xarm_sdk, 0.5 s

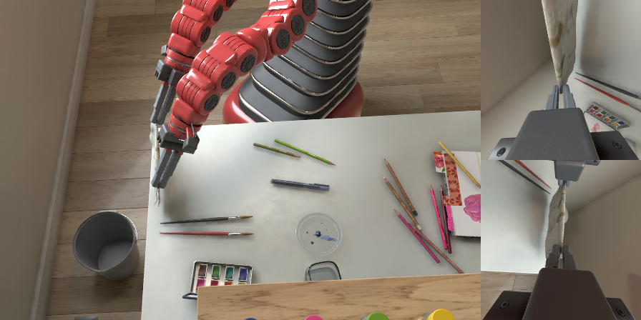R 678 96 122, 72 11 -68, 62 -54 57, 7. L 791 225 115, 67 1 -74, -63 53 -56, 8. Camera 1017 752 1110, -34 -37 -86, -68 73 -5
right.set_servo_cartesian([677.6, 96.3, 121.9, 140.1, -27.5, 70.0])
right.set_gripper_position(76)
left.set_servo_cartesian([790.7, 224.9, 114.7, -142.7, 21.5, -114.7])
left.set_gripper_position(81)

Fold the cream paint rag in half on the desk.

right.set_servo_cartesian([678.3, 95.5, 121.7, 139.7, -27.4, 69.9])
right.set_gripper_position(62)
left.set_servo_cartesian([790.6, 223.7, 115.1, -142.2, 21.5, -114.8])
left.set_gripper_position(73)
